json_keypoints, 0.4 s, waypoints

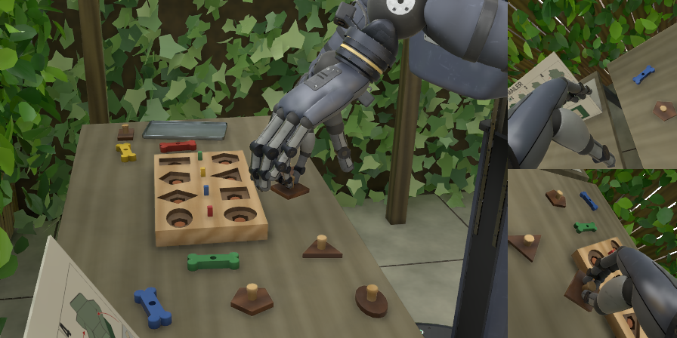R 418 -37 82, 5 -1 -100, 95 30 5, 6, tips 16 36 124, 24 58 125, 6 56 125, -10 40 62, -21 39 56. L 580 310 271, 0 0 -100, -100 9 0, 96, tips 15 12 123, 21 -106 124, 4 -106 125, -13 -107 122, -28 -104 102. Base. Camera 933 959 594, -37 -84 -40, -92 40 1
{"right": {"points": [411.6, -36.3, 202.2, 405.6, -41.3, 81.7, 430.6, -33.4, 83.0], "thumb": [15.6, 35.8, 123.8], "index": [23.7, 58.0, 125.1], "middle": [5.9, 56.3, 124.7], "ring": [-9.6, 39.9, 61.6], "little": [-20.7, 39.3, 55.7]}, "left": {"points": [580.6, 310.1, 391.2, 522.6, 315.1, 271.3, 638.1, 304.8, 271.1], "thumb": [15.1, 12.0, 123.1], "index": [21.1, -105.7, 124.2], "middle": [4.0, -106.2, 125.3], "ring": [-12.5, -106.9, 121.6], "little": [-28.1, -104.4, 102.2]}, "base": [0.0, 0.0, 0.000]}

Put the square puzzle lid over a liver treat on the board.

{"right": {"points": [472.4, -84.8, 212.6, 467.9, -88.5, 92.3, 487.9, -88.6, 93.2], "thumb": [16.0, 45.9, 120.7], "index": [22.5, 52.0, 123.0], "middle": [5.4, 51.8, 122.2], "ring": [-9.6, 40.4, 58.2], "little": [-21.1, 40.4, 52.6]}, "left": {"points": [581.0, 308.7, 391.7, 522.6, 313.3, 272.0, 638.3, 304.5, 271.5]}, "base": [-0.6, 0.0, 0.000]}
